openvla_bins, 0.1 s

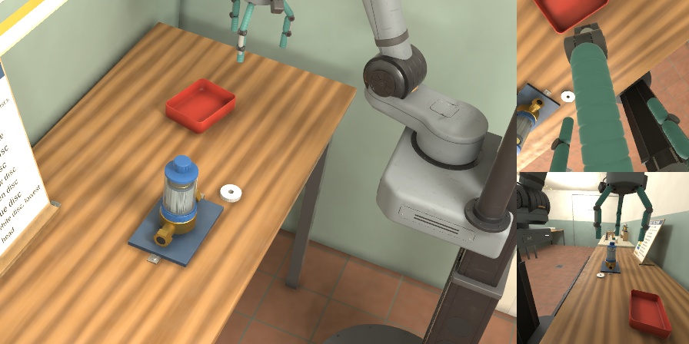R -14 -294 2002, -12 74 67, 38 -58 71, 128. Camera 1394, 12 -74 -67

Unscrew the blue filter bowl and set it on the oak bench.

128 128 128 128 128 128 175
